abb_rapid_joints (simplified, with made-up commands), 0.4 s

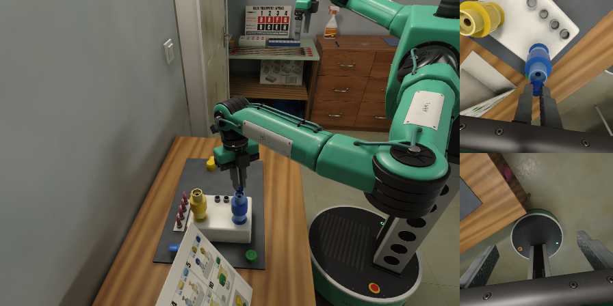R joints 103 29 -75 106 -72 107 -99, 495 -80 475, 0 0 -100, 0 -100 0, 110. L joints 44 86 -49 106 83 -96 -18, 440 573 236, -14 10 -99, -59 -81 0, 11. Torso joints 726. Base. Camera 197 1049 764, 39 -68 -62, -88 -48 -2
T_ROB_R: MoveAbsJ [103.4,29.1,-75.4,106.2,-72.2,106.5,-98.7], v10, fine, tool0;
T_ROB_R: g_MoveTo 110.0;
T_ROB_L: MoveAbsJ [44.5,86.4,-48.7,105.7,83.2,-95.8,-17.8], v10, fine, tool0;
T_ROB_L: g_MoveTo 10.9;
Set_torso [725.8];
Set_base [0.0,0.0,0.0];

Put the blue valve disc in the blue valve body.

T_ROB_R: MoveAbsJ [103.4,29.1,-75.3,106.3,-72.2,106.5,-98.7], v10, fine, tool0;
T_ROB_L: MoveAbsJ [44.3,86.3,-48.8,105.5,83.6,-95.6,-17.7], v10, fine, tool0;
T_ROB_L: g_MoveTo 8.3;
